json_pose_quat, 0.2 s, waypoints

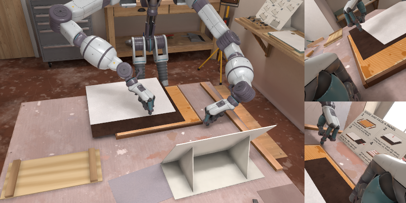R 706 -192 833, 13 13 -98, 86 48 18, 0, tips 29 55 100, 26 60 154, 9 55 93. L 811 116 782, -7 -13 -99, -8 99 -13, 0, tips 30 -54 100, 26 -60 154, 8 -54 93. Base. Camera 1782 -452 1678, -79 20 -57, 24 97 2
{"right": {"position": [0.706, -0.192, 0.833], "rotation": [0.026, 0.501, 0.860, 0.089], "gripper": 0.000, "thumb": [0.029, 0.055, 0.100], "index": [0.026, 0.060, 0.154], "middle": [0.009, 0.055, 0.093]}, "left": {"position": [0.811, 0.116, 0.782], "rotation": [0.037, 0.036, -0.996, 0.066], "gripper": 0.000, "thumb": [0.030, -0.054, 0.100], "index": [0.026, -0.060, 0.154], "middle": [0.008, -0.054, 0.093]}, "base": [0.000, 0.000, 0.000]}

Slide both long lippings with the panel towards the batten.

{"right": {"position": [0.673, -0.165, 0.839], "rotation": [0.036, 0.447, 0.890, 0.083]}, "left": {"position": [0.818, 0.103, 0.781], "rotation": [0.044, 0.032, -0.997, 0.060], "thumb": [0.030, -0.055, 0.100], "index": [0.026, -0.059, 0.154]}}
